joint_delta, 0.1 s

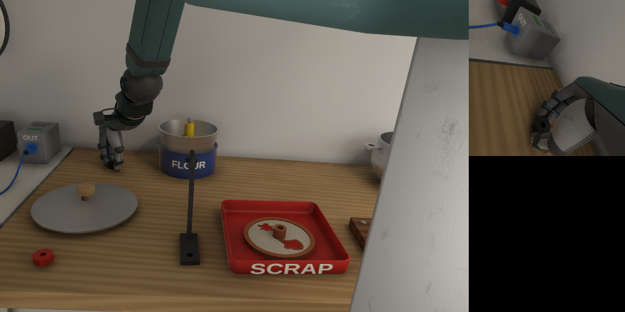R joints -18 89 67 -13 0, 656 211 15, 0 0 -100, 95 31 0, 23, tips 15 27 124, 24 65 126, 7 66 125. Torso joints 901. Camera -205 274 384, 86 -36 -37, -36 -93 9

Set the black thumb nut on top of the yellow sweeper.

R500475527499500485t501512497i499493498m499496499
